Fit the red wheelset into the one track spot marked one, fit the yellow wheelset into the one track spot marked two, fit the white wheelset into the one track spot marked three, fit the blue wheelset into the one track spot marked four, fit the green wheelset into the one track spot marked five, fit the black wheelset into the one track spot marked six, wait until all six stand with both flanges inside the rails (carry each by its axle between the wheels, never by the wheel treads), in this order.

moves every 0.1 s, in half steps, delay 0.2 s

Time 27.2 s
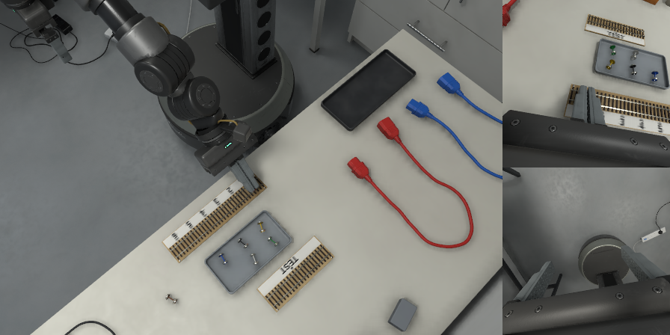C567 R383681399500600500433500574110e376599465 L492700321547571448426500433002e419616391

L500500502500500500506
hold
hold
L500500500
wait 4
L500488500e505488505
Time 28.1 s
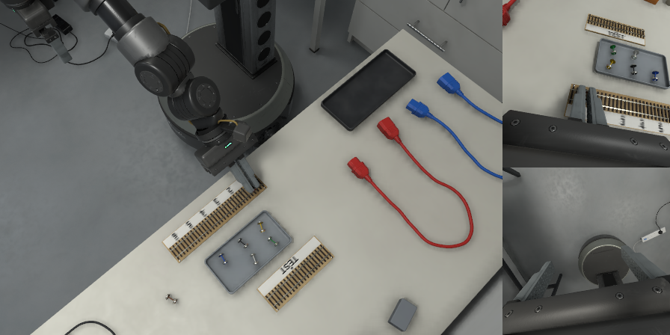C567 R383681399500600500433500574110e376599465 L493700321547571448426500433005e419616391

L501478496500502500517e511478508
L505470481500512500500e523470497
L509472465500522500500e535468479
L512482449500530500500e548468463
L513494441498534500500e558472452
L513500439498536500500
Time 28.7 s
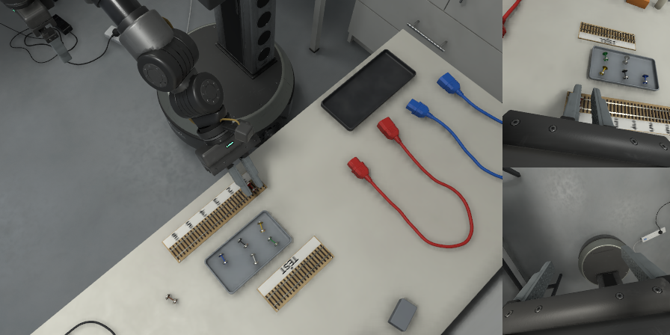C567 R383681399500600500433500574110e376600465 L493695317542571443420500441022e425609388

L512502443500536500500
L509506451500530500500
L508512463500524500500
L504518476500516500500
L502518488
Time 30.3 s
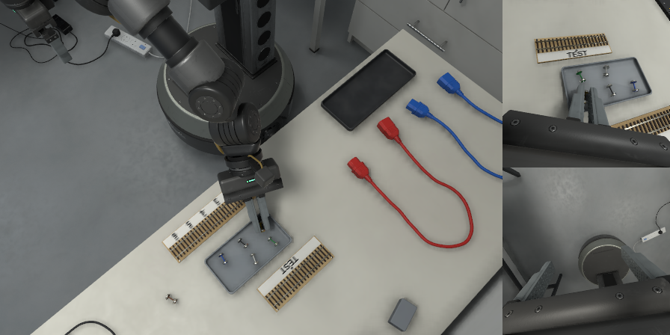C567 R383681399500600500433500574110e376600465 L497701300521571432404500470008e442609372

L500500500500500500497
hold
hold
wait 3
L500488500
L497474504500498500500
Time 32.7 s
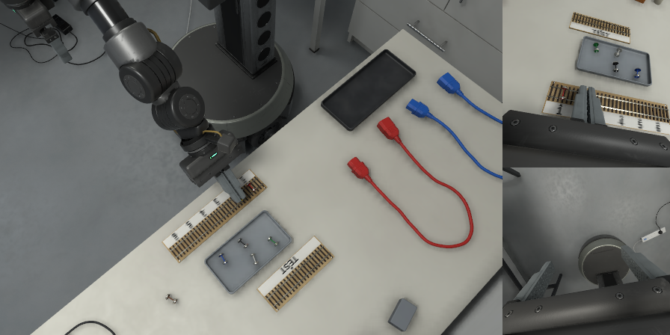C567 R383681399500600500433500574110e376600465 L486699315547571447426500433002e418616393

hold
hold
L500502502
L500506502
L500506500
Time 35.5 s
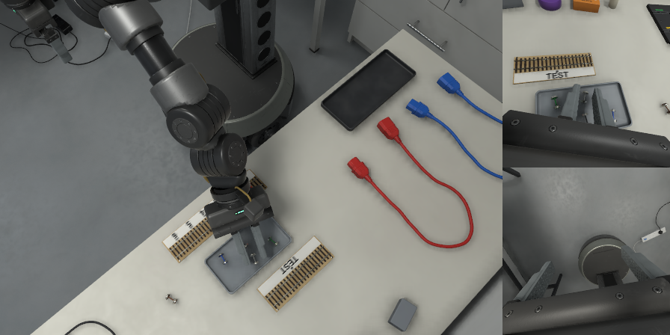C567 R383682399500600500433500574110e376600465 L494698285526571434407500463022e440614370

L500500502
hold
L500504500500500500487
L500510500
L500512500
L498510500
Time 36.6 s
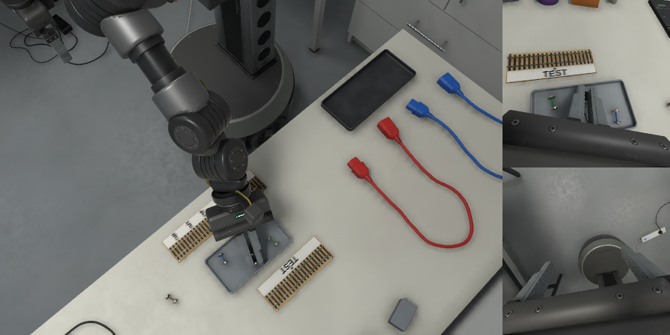C567 R383681399500600500433500574110e376600465 L494701284526570434407500464007e440616369

hold
L500498500500500500500
hold
L500500500
hold
hold
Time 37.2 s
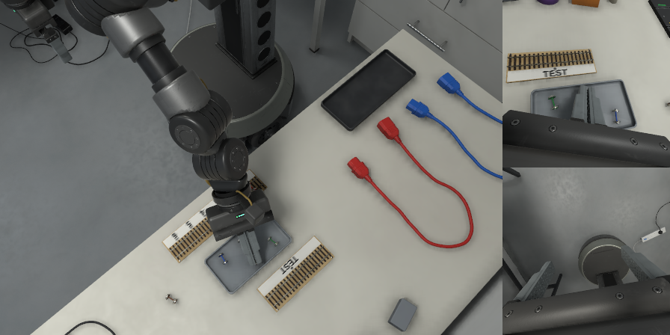C567 R383681399500600500433500574110e376600465 L494701284526571434407500464002e440616369

L500486502
L497470508500498500500
L483462532500486500500
L467464560500474500500
L449476583500466500500e423490584
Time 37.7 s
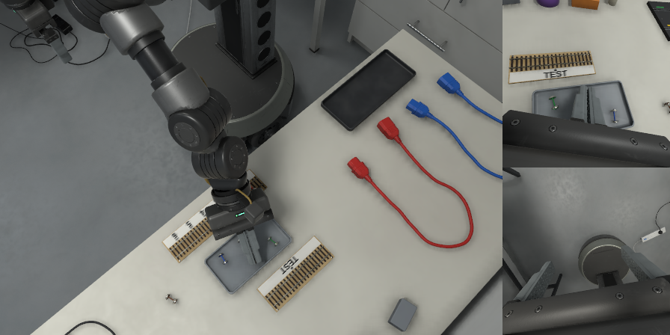C567 R383682399500600500433500574110e376600465 L493698285526571434407500463002e440614370

L446492593500462500500e418502589
L451510586500464500500e428516576
L461522571500470498500e443524558
L475528543502480498500e465524531
L489528521502490500500
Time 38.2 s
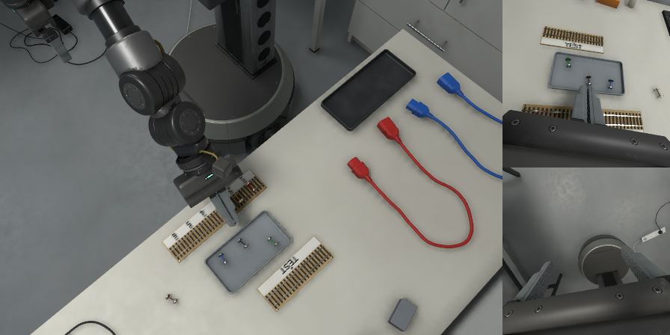C567 R383681399500600500433500574110e376600465 L482694304542571443420499440002e423613389

L497520504
hold
L500500500
hold
hold
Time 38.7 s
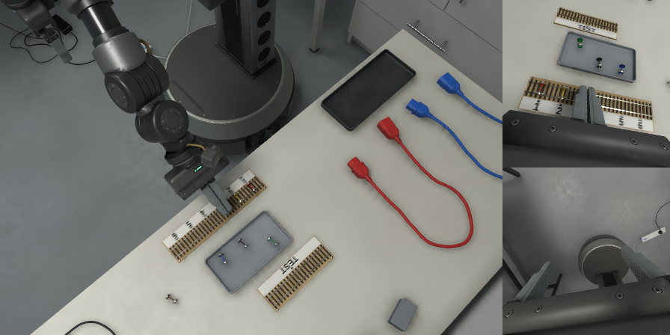C567 R383681399500600500433500574110e376600465 L479699309547571448426500433002e418617392

L500502500
L500506500
L500506500
L500504500
hold
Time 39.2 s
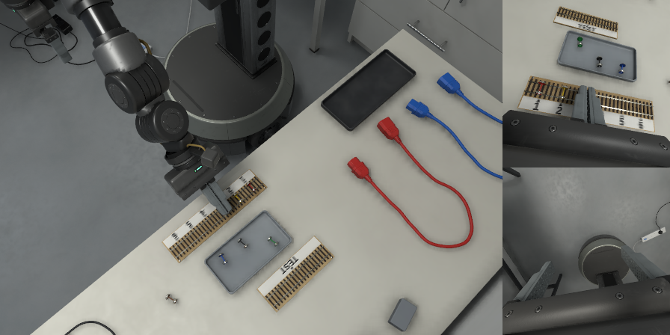C567 R383681399500600500433500574110e376600465 L479700309547571448426500433002e418617392

hold
hold
L502500500500500500506
hold
hold
L500500500
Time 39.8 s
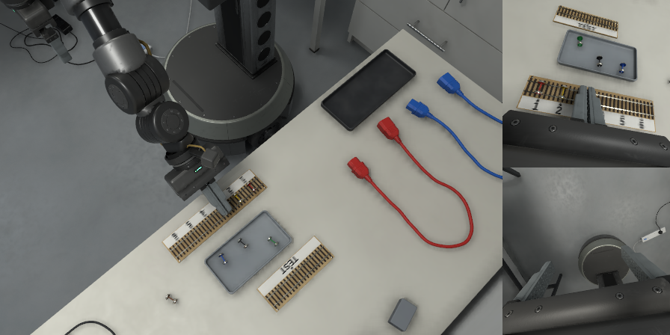C567 R383681399500600500433500574110e376600465 L479700309547571448426500433002e418618392

hold
hold
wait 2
L500488500
L501478496500502500517
L500470472500506500500
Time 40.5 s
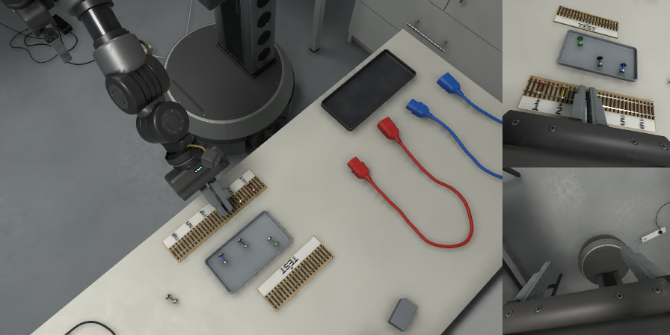C567 R383681399500600500433500574110e376600465 L479700309547571448426500433005e418618392

L500472443498512500500
L500482417500518500500
L500498407500520500500
L498508415500518500500
L497514435500514500500e529514454
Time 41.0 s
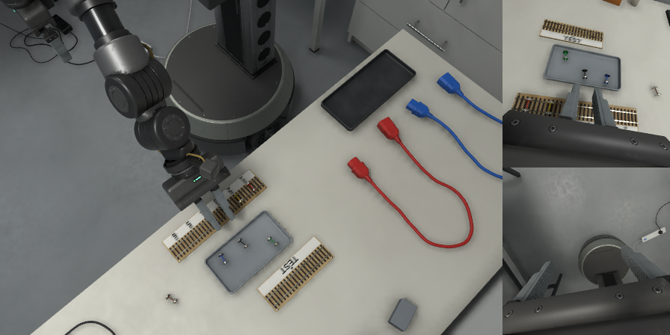C567 R383681399500600500433500574110e376600465 L479695299543571444421500439022e422615387

L498516461500510500500
L499516482
L499512496498502500500
hold
hold
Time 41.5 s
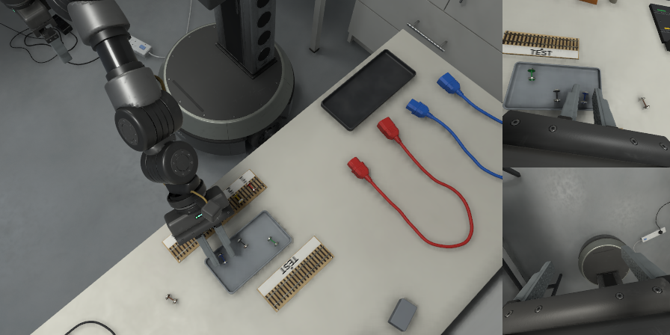C567 R383681399500600500433500574110e376600465 L479698285537571440415500448022e428619377

hold
L502506500500498500487
L502512500500496500500
L502512500
L500506500
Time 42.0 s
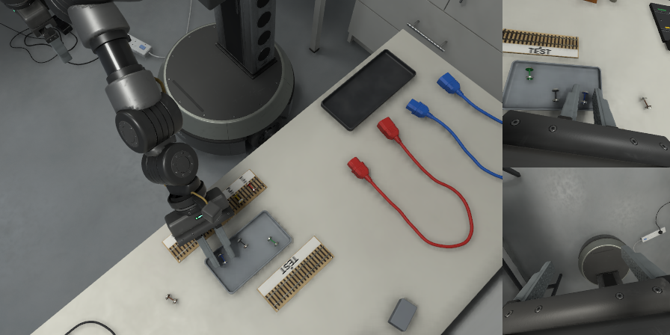C567 R383681399500600500433500574110e376600465 L479699285537571440415500447022e428620377

L500502500
hold
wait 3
L500498500500500500497
hold
hold
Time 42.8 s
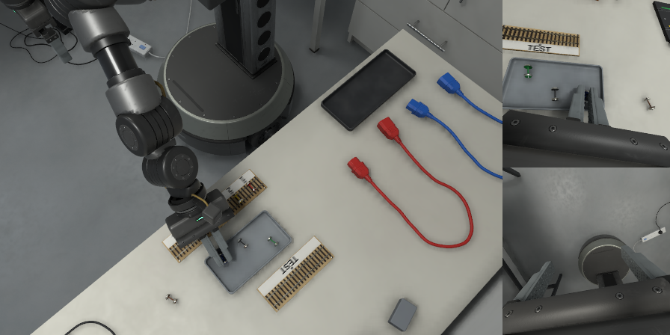C567 R383681399500600500433500574110e376600465 L479701285538571440416500446008e427622376

hold
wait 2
L500490502
L499478504
L493466521500494500500
L486462540500488500500
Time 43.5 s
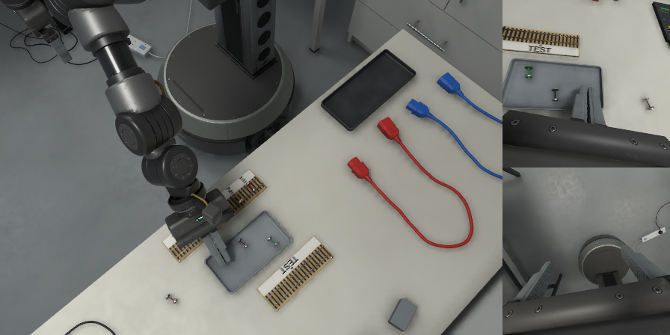C567 R383682399500600500433500574110e376600465 L479700285538571440416500446002e428621376

L478474564500484500500
L474490577500480500500e463486561
L475512571500482500500
L482524552500486500500
L492528527
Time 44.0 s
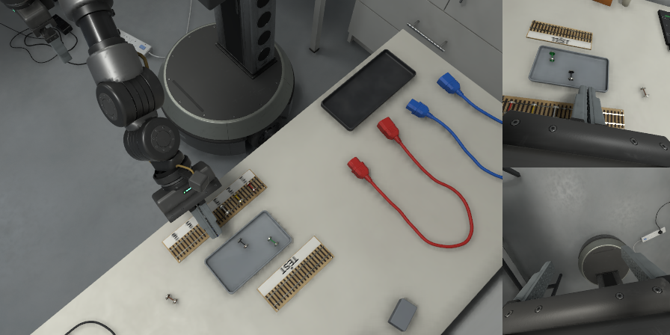C567 R383681399500600500433500574110e376600465 L474694298545571445423500437002e422616387

L496524512502496500500
hold
L500504500
hold
hold
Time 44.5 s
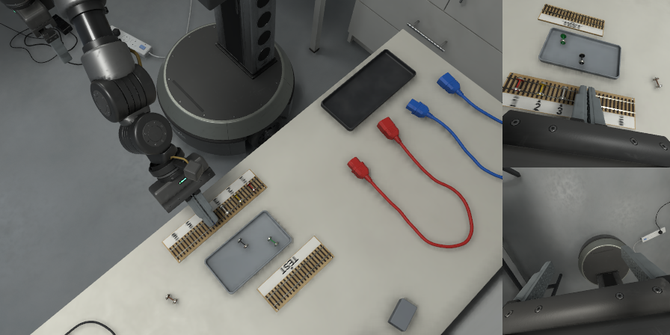C567 R383681399500600500433500574110e376600465 L473699303547571448426500433002e417619391

hold
L500502500
L498506500
L498506500
L500504500
L500502502
hold
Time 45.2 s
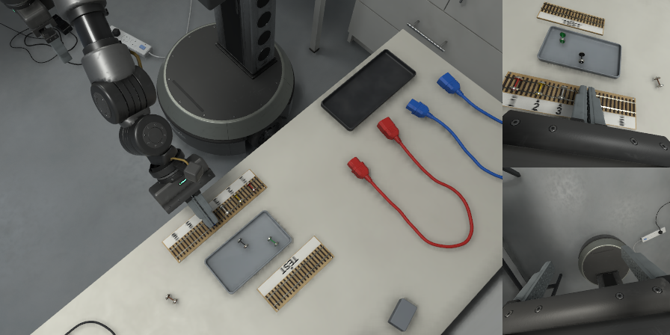C567 R383681399500600500433500574110e376600465 L473700303547571448426500433002e417620391

hold
hold
L500500500498500500506
hold
hold
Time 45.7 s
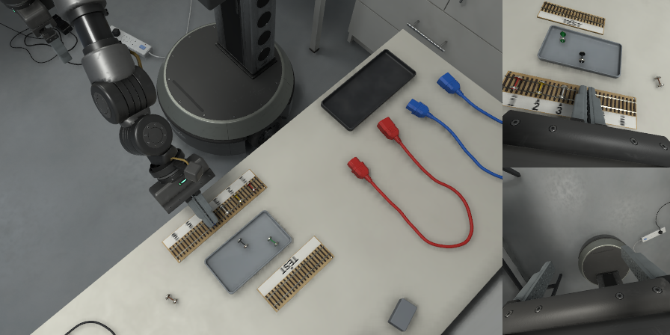C567 R383681399500600500433500574110e376600465 L473700303547571448426500433002e417620391

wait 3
L502484498
L510472498500498500504
L542468488500494500500
L576476477500488500500
L602488467502482500500e554490435
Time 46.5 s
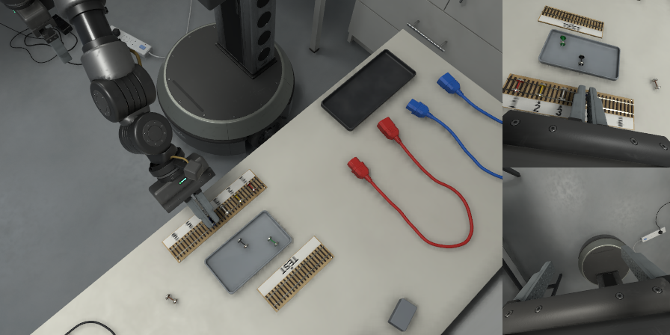C567 R383682399500600500433500574110e376600465 L473698303548570447426499432005e417618391

L610498464502480500513e561496428
L602506469500484500500e556504434
L582512476498486500500e544512446
L553518486
L523520493500496498500
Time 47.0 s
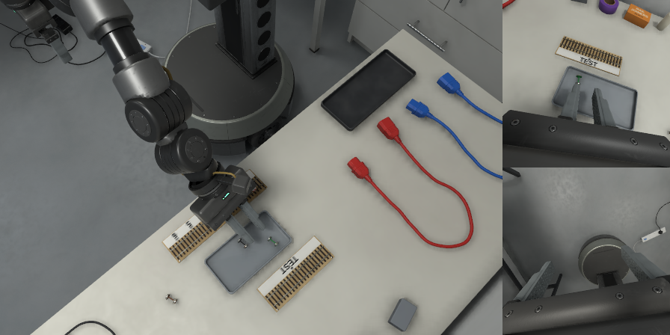C567 R383681399500600500433500574110e376600465 L499696295555571456437500422022e432617374

L508514499
hold
hold
hold
L498504500500498502487
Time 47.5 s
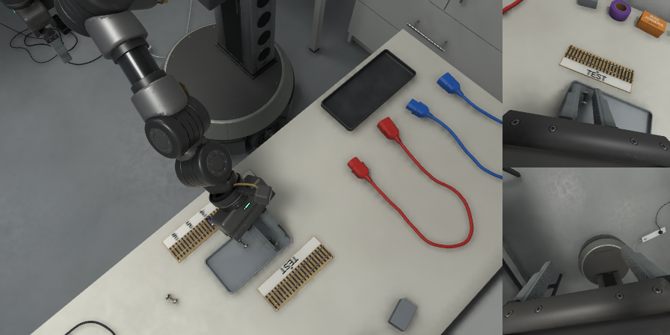C567 R383681399500600500433500574110e376600465 L504699294556571457439500421022e434620371

L498510500500496502500
L500512500
L500508500
hold
L500500500
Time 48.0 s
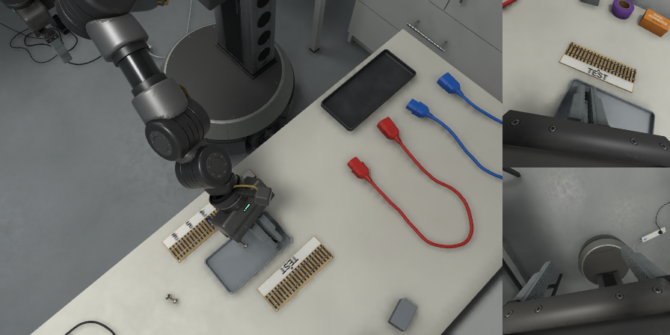C567 R383681399500600500433500574110e376600465 L504701294557571458441500420007e434621371

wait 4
L500498502498500500497
hold
L500500500
hold
hold
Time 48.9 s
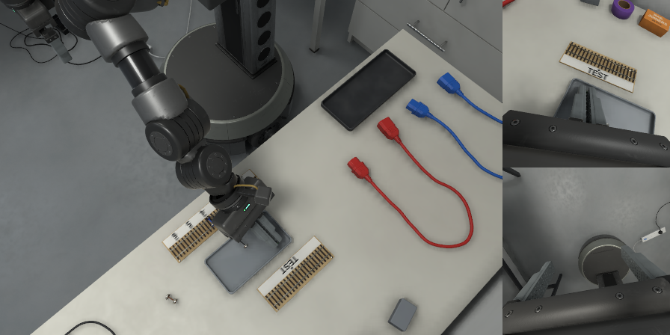C567 R383681399500600500433500574110e376600465 L504701294557571458441499419001e434621371

hold
L500486500
L494472501
L469462504500504500500
L438464509500510500500
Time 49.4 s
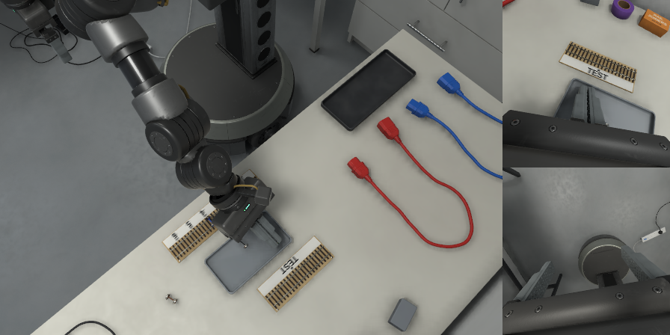C567 R383682399500600500433500574110e376600465 L504700293557571458441499420002e434621371

L409476511500514498500
L393490512500516498500
L389500512502516500500e456500552
L391504510500516500500e462500549
L408512509500514500500e468508538
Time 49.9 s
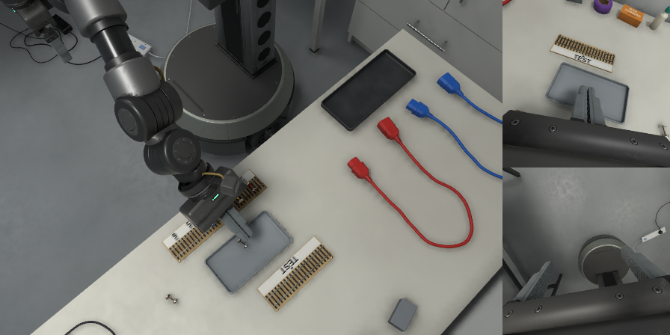C567 R383681399500600500433500574110e376600465 L487694295553570453434500425002e425618381

L428522508500512500500
L457526504
L482524501
L498514500
hold
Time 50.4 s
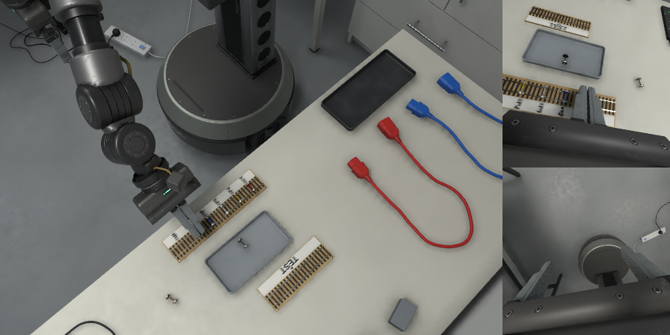C567 R383681399500600500433500574110e376600465 L466697297548570447426500433002e418620390

L500500502
hold
hold
L500504500
L500506500
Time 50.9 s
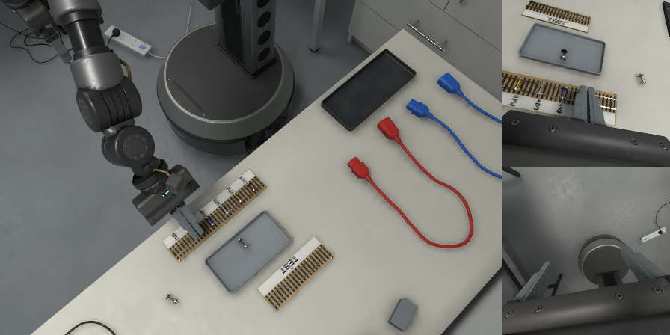C567 R383681399500600500433500574110e376600465 L466699297548570447426500433002e417621390

L500506500
L500504500500502500500
hold
hold
hold
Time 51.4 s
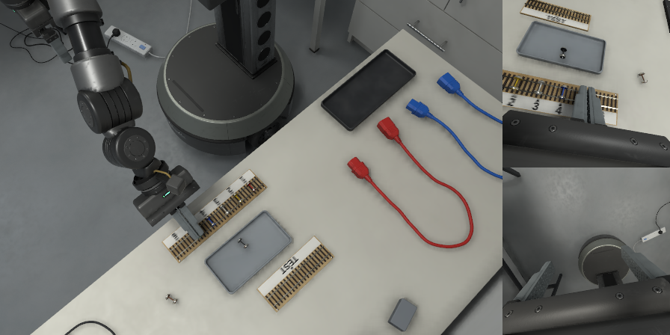C567 R383681399500600500433500574110e376600465 L466700297547570447426500433002e417622389

L500500500500500500506
hold
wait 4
L500488500
L504478499500498500517
L527470494500496500500
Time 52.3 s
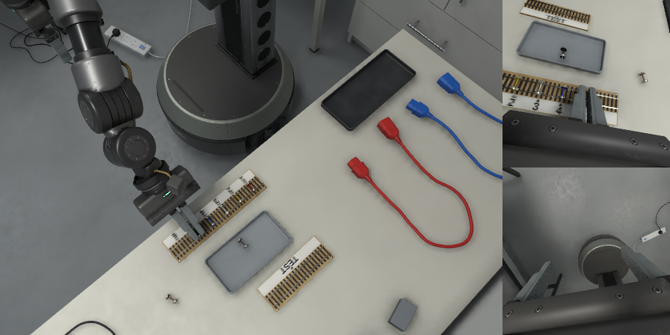C567 R383681399500600500433500574110e376600465 L466700297547570447426500433005e417622389

L554472490500492500500
L579482485500488500500
L589496483500486500500
L581508484500486500500
L563514487500490500500
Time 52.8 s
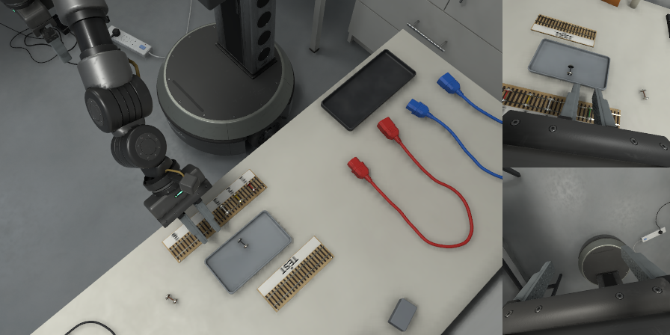C567 R383681399500600500433500574110e376600465 L475695295550571450429500430022e421619386

L537518493500494500500e520506473
L516518498
hold
L500504500
hold
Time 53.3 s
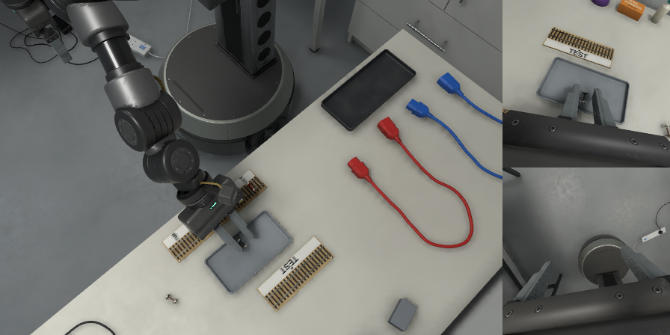C567 R383681399500600500433500574110e376600465 L489698293553571454435500424022e427620377

hold
hold
L500506500500500500487
L500510500500498500500
L502512500
L500508500
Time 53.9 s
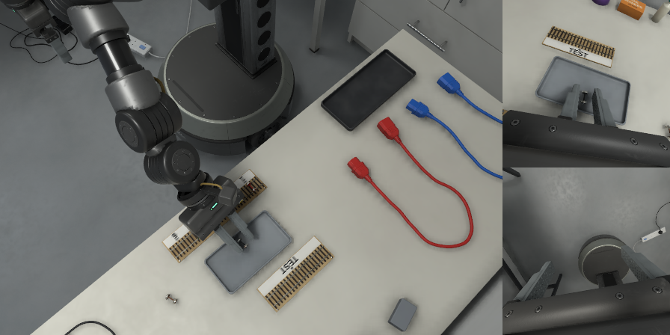C567 R383681399500600500433500574110e376600465 L489699293553571454435500424022e427621377

L500504500
hold
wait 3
L500500500500500500497
hold
hold
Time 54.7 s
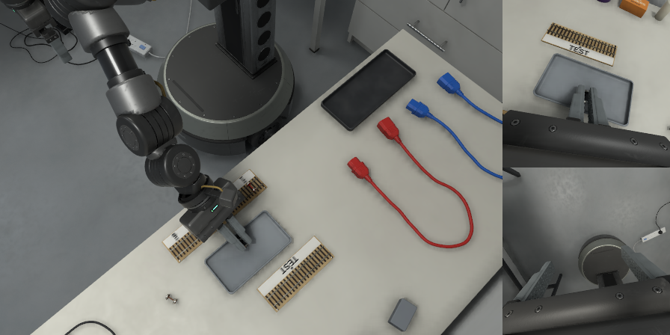C567 R383681399500600500433500574110e376600465 L489701292554571454435500424008e427622376

hold
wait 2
L500484502
L494470501500502500500
L464460499500506500500
L430464498500508500500
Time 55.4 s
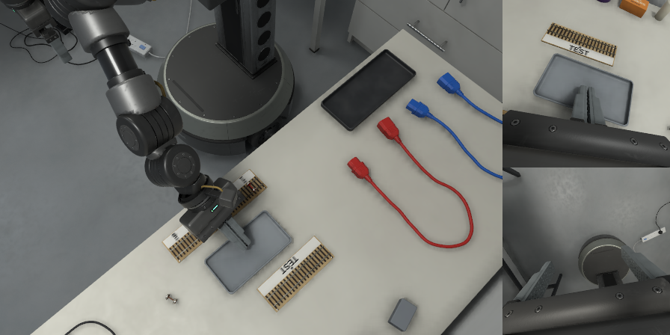C567 R383682399500600500433500574110e376600465 L489700292554571454435500424002e427622377

L399478497500512500500
L389494496500514500500
L400510495500512500500
L420522496500510500500
L452528499500506500500
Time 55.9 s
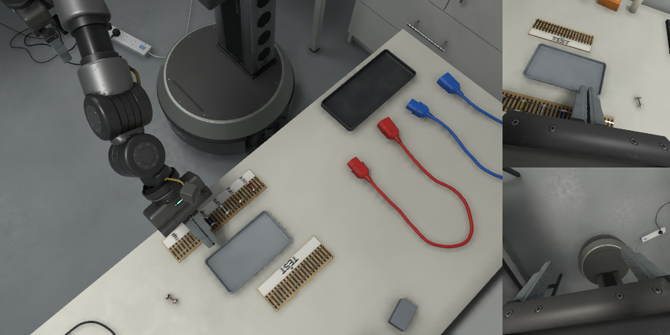C567 R383681399500600500433500574110e376600465 L471694292550571450429500429002e421619385

L476526498e494512499
L496516499
L500506500
hold
hold
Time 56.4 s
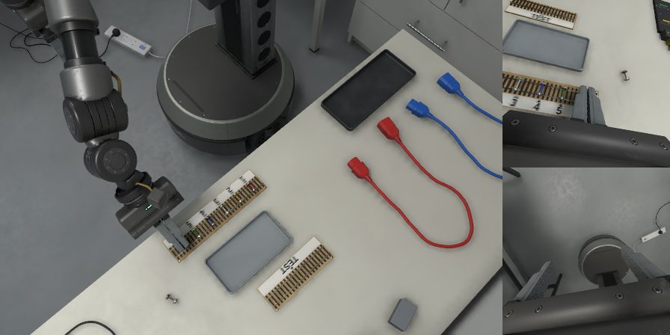C567 R383681399500600500433500574110e376600465 L459699291548571448426500433002e418624387

hold
L502502500
L502506500
L500506500
L500504500
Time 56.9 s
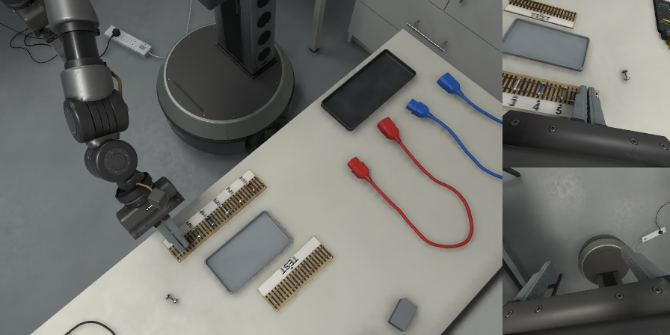C567 R383681399500600500433500574110e376600465 L459700291547571447426500433002e418624387

hold
L500500502
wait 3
L500500500500502500506
hold
hold
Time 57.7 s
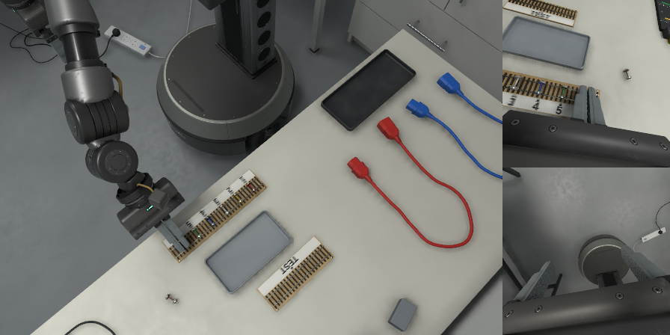C567 R383681399500600500433500574110e376600465 L459700291548571448426500433002e417624387

hold
hold
hold
L500486500
L500476500
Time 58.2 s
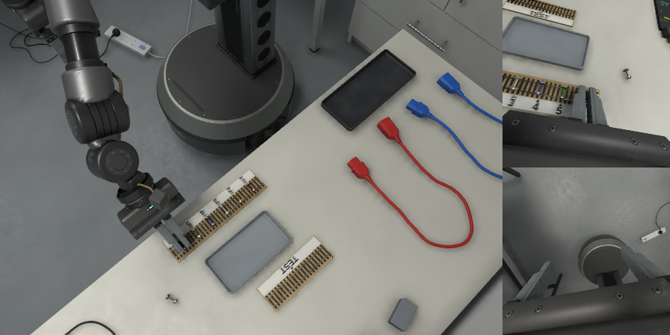C567 R383681399500600500433500574110e376600465 L459700291547571447425500433005e417624387

L500478500e516470498
Le530462488
Le537460483
L502502500e537464481
L500500502500500500540e537466479
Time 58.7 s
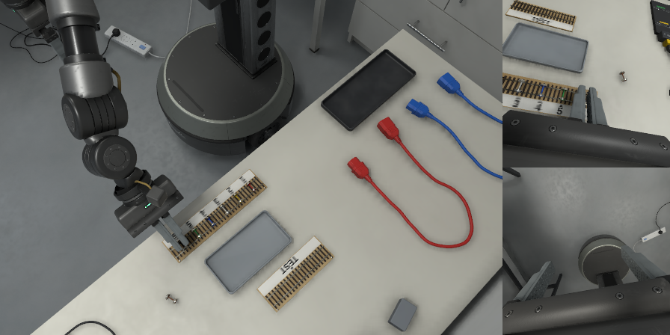C567 R383681399500600500433500574110e376600465 L459697291547571447425500433005e420619386

L497476510500500500540e520468503
L495446521500500500540e495470536
L490428543500500500540e472472569
L482426566500498500530e467468586
L479438574e477464586
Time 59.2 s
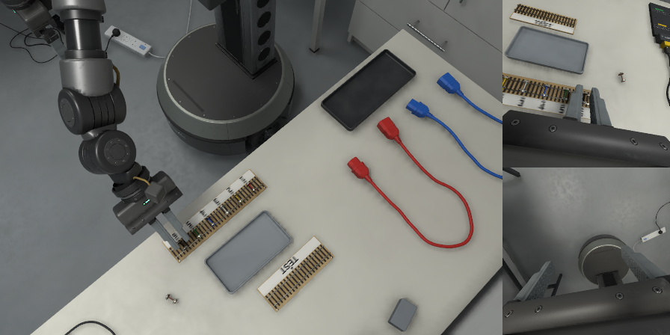C567 R383682399500600500433500574110e376600465 L459693293547571447425500434020e426610386

L482452566e493462572
L489466549e505464549
L493476533e509470532
L495488519e508482517
hold
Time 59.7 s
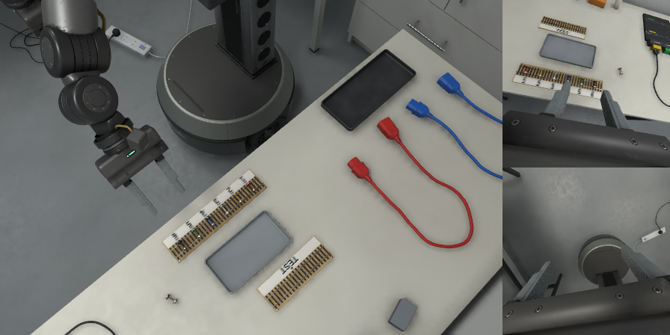C567 R383681399500600500433500574110e376600465 L454678308547571447426500433050e422602405

hold
L500498498
hold
hold
hold
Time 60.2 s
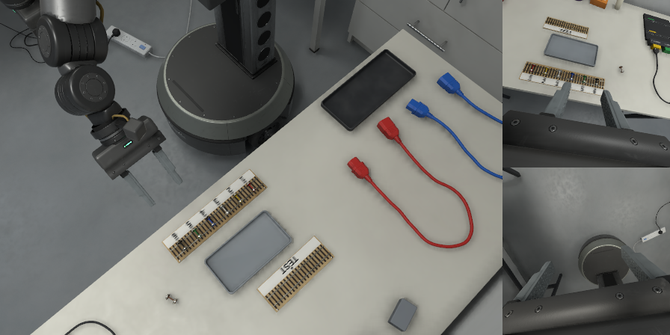C567 R383681399500600500433500574110e376600465 L454677311547571448426500433050e423599407

hold
hold
hold
hold
hold
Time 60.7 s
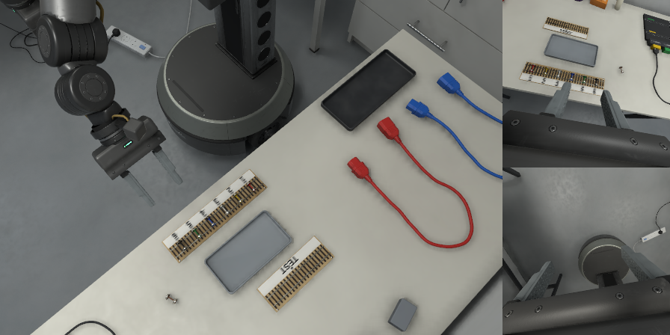C567 R383681399500600500433500574110e376600465 L454677311547571448426500433050e423599407

hold
hold
hold
hold
hold
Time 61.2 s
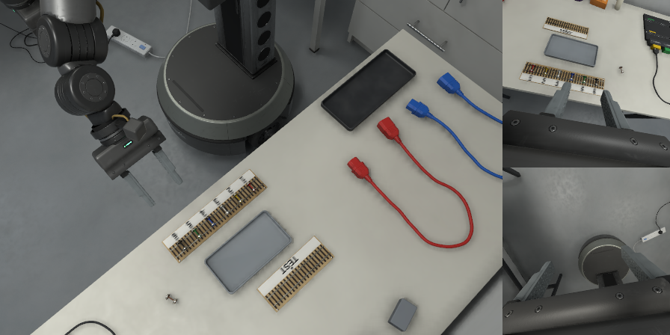C567 R383681399500600500433500574110e376600465 L454677311547571448426500433050e423599407

hold
hold
hold
hold
hold
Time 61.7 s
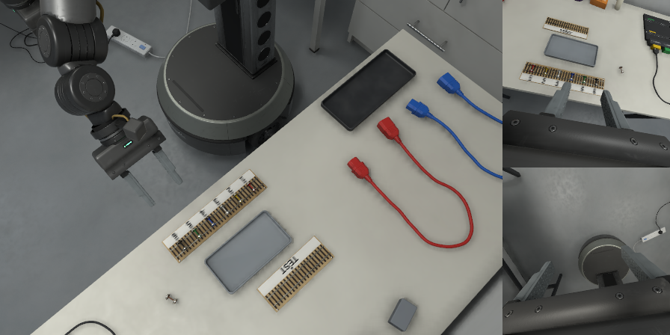C567 R383681399500600500433500574110e376600465 L454677311547571448426500433050e423599407

hold
hold
hold
hold
hold
